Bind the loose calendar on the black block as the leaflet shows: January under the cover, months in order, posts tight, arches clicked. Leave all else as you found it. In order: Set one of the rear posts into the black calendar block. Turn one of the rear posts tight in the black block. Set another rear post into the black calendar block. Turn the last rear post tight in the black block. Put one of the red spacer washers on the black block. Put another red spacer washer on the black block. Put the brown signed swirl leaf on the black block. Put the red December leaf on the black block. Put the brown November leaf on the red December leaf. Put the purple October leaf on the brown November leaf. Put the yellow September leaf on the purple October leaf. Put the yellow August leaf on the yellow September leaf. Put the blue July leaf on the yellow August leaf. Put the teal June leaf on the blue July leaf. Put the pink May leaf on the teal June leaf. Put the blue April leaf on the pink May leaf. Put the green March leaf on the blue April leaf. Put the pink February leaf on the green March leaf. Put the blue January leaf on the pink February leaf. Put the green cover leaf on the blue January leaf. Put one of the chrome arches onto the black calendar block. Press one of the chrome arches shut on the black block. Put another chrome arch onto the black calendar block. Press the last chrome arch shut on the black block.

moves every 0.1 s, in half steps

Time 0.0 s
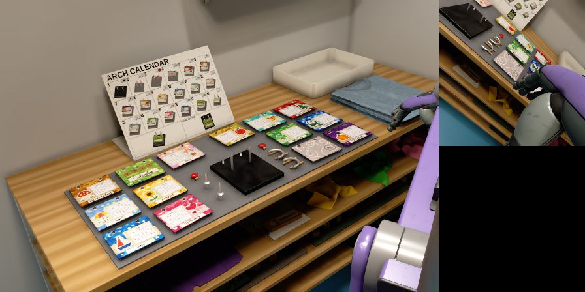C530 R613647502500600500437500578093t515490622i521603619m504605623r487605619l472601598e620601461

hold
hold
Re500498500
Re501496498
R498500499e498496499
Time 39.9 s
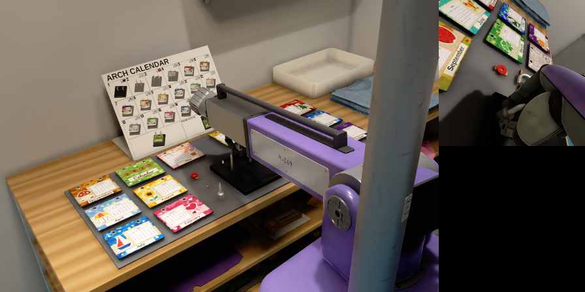C530 R503682553500600500593500536009t515536621i523562623m506557622r493529564l483531557e490628518

hold
Ri499490498m500495498
hold
Rt502513495i499492498m500497499
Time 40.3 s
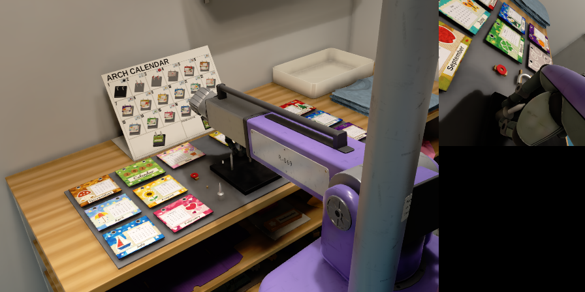C530 R503682553500600500593500536009t516536621i524562623m506557622r493529564l483531557e490628517

Rt501506498i499497499m500499499r500500499
Rt500500499i499501500m500501500r500499500
Rt500499500r499500500
Ri500501500m500501500r500501500
Ri500501500m500501500r500501500
Rt500499500i500503500m500503500
Rt501498500i500503500m500504500r500500499
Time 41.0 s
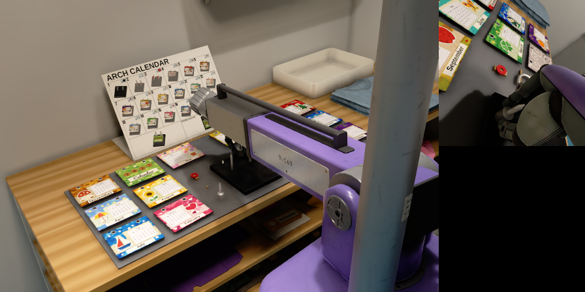C530 R503682553501600500593500536014t515533622i523564623m505559622r493529565l483531557e490628518

Ri500502500
Ri500499500r500499500l500500501
R500498500500498500500t500499500i500499500m500503501r499500505l500499504
R500498500500466500500t499499500r499499506l499501508
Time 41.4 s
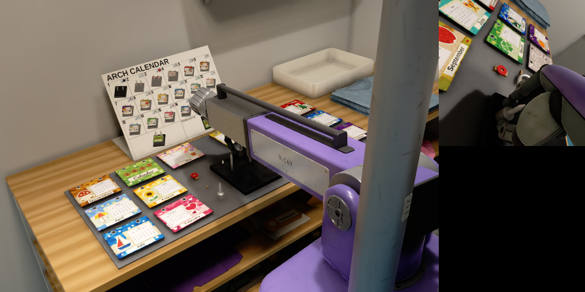C530 R503682553501600500592500539018t516531621i523565623m506563622r492529568l483530559e490628518

R499496502500424500500i501500500m501503501r499502509l500501506
R500496500500400500500t499499500l500501504
R501496498499394502500r499502505l500501507
R504498497499392502500i500501500r500501503l500501506
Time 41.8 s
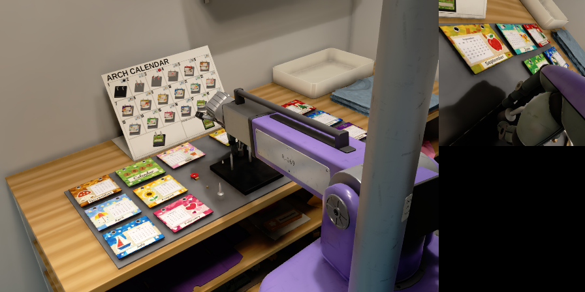C530 R502682553501600499546501589020t515530621i524565623m506566623r491531576l482531567e501628506

R504498497502392501500r500501502l500501505
R505498498502392501500l500501502
R505498498501396503500
R504498500501398503500
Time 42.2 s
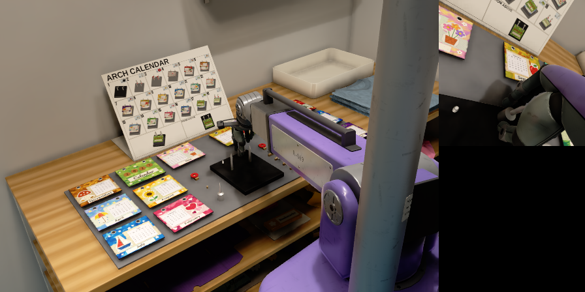C530 R503682553501600499472501596021t515530621i524566623m506566623r491532578l482532570e519627504

R504496500501398503500
R504496502501396503500
R504498502499394502500
R502498501498392504500
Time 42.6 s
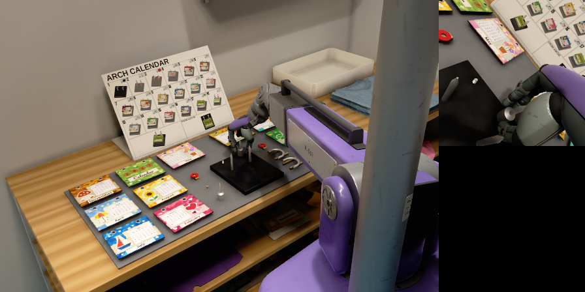C530 R503682553502600500414502552021t515530621i524566623m506566623r491532578l482532570e532627515

R502498501498392504500
R501498503499392502500
R501498503497392501500
R501498503497392501500
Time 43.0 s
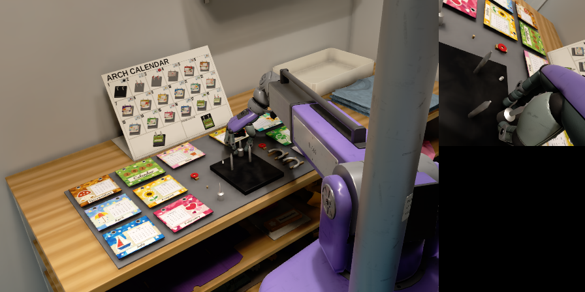C530 R503682554501600501402501478021t515530621i524566623m506566623r491532578l482532570e534628536

R502498501497392501500
R502496501497392501500
R500496500497392501500
R499498502498420499500
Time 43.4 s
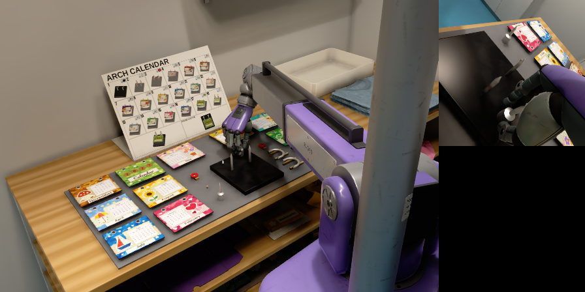C530 R503682554500600501444501417021t515530621i524566623m506566623r491532578l482532570e523628553

R500498500498462499500
R501498498
R501498498498498499500
hold
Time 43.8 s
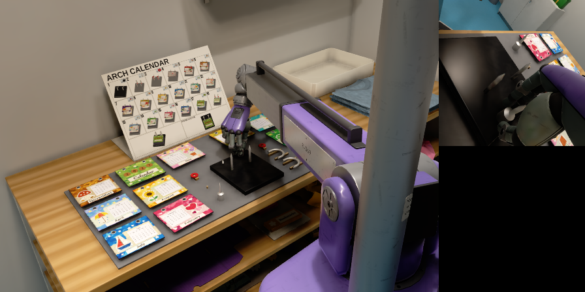C530 R503682554500600500453500412021t515530621i524566623m506566623r491532578l482532570e519628556

hold
Rt500501501i500498500m500498500
Rt500504501i500495500m500495500
Rm500495500
Rt500506500i500495499m500495500
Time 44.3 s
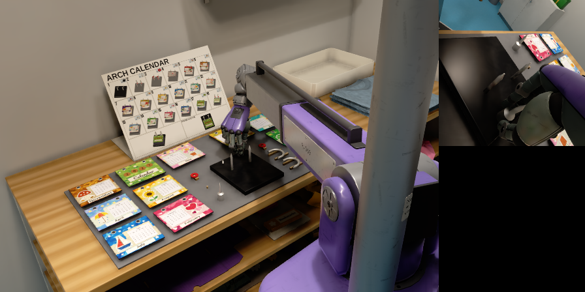C530 R503682554501600500452500412015t515533622i524563623m507563623r491532578l482532570e518628556

Rt500505499i500501500m500500499
Ri499498499m500497498
Rt501510496i499494499m499493497r500499497l501500498
Rt502516493i498490498m499489496r500499496l501499496
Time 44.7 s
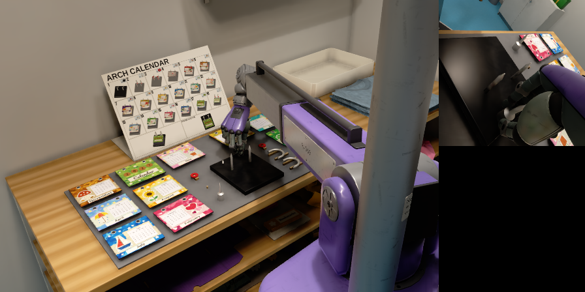C530 R503682554501600500452500412012t515535622i524562623m506562623r492532578l482532569e519628556

R501498498500510500500t502517493i498490498m499489496r500499496
R501498498500548500500t502517493r500499496l501499496
R504498497502584501500r500499496l501500496
R504498497502604501500r500499496l501500496
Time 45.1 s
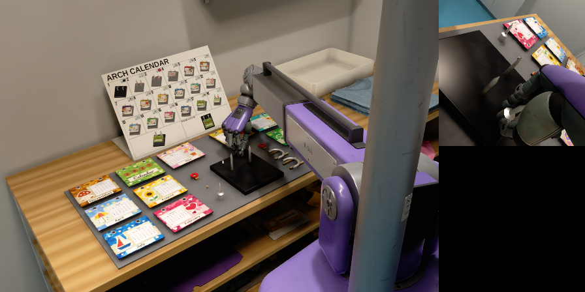C530 R503682554501600500428501431011t515535622i523561623m506561623r492530573l483531564e525628552

R502498496502606501500i499491498r500499496l501500496
R502498496502606501500r500499496l501500496
R501498498502608501500r500499496
R501498498502608501500r500499496l500500497
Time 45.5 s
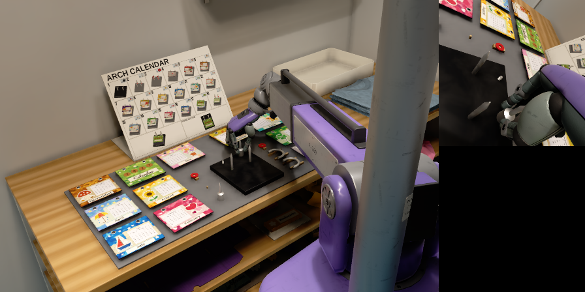C530 R503682554501600499400501500010t514535622i524560622m506560623r492529568l484531559e535628533

R501496498502608501500r500500496
R499496497503606499500
R499498497503606499500r500500497
R499498497503604499500
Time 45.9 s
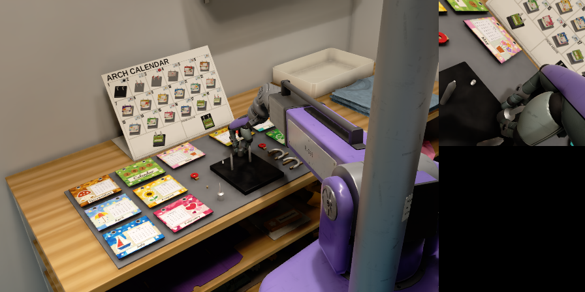C530 R503682554501600499428501570009t514535622i524559622m506560623r492529565l483531557e531627513

R499496497503604499500
R499496497503602499500
R499498497503602499500
R498496499501604498500
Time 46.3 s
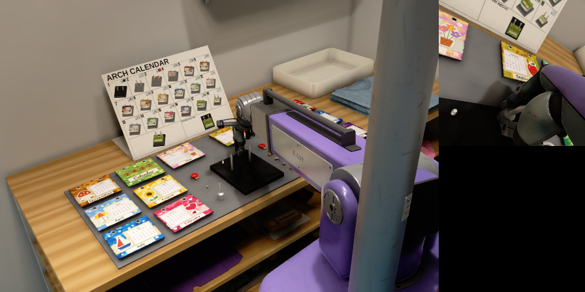C530 R503682553499600499494501600009t513536622i524559622m506560623r492529565l483531556e517627503

R500496500502604496500
R500496500502606496500
R500496500501608498500
R500496500499608497500t505517493
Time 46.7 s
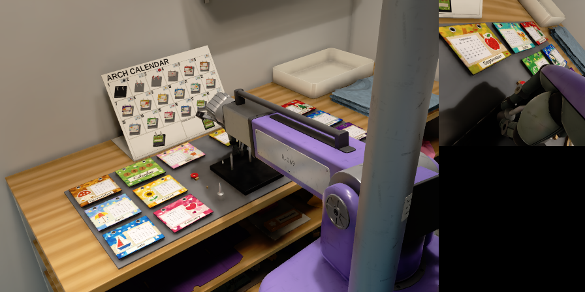C530 R503682554499600500565500576009t513535622i524559622m506560623r492529565l483531556e499628507

R500496500499602497500
R500496500499570497500
hold
R500496500498506499500
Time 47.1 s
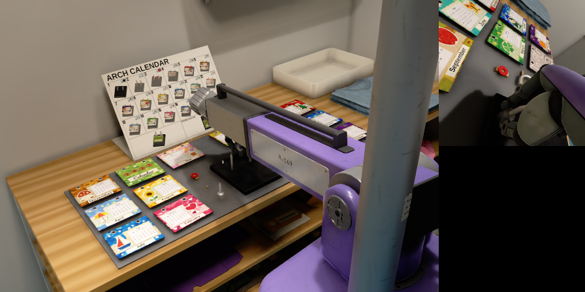C530 R502682554500600501593500536009t514535622i524559622m506560623r492529565l483531556e490628518

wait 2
Rt503510497i499496499m500495498
Rt500501500i500499500m500499500r500500499
Rt500499500i500501500m500501500r500500499
R501496498r499500500
Rt500500499i500501500m500501499r499500500
Rt500499499i500501500r500500499
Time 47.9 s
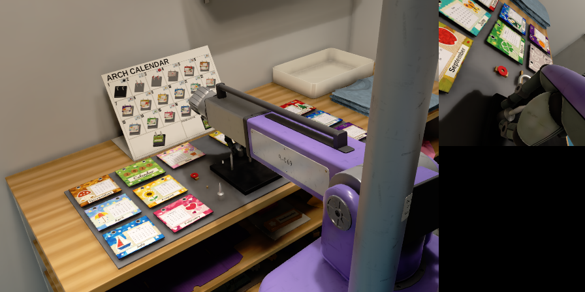C530 R502682554500600500593500536014t514533622i524562623m505563623r492528565l483531556e489628518

Rt500496500i499504501m500504500r500500499
Rt501495500i499506500m500505500r500501504l500500506
Rt501497500i499504500m501504500r500501506l500500505
Rt501499500i500501500m501501500l499501509
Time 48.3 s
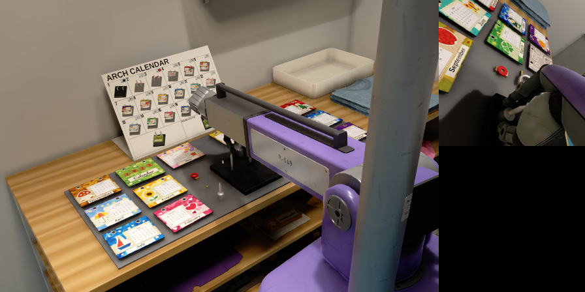C530 R502682554500600500593500536023t514529622i523566623m506567623r492529570l483531561e489628518

R503498499500480500500m501499500r500501503l500500505
R503498499500440500500r500501503l500500506
R502498496500408500500m500499500r499501503l500500505
R502498496500396500500r499501503
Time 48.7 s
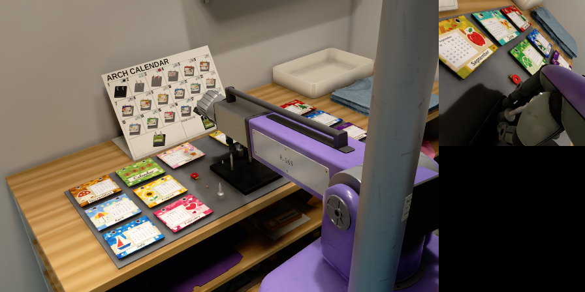C530 R502682554501600499568500574022t515529622i524566623m506566623r492531575l482531568e495628510

R504498497500394500500r499501503
R504500497499392502500r500501502l500501502
R504500497501394503500
R505498498501394503500r500500501
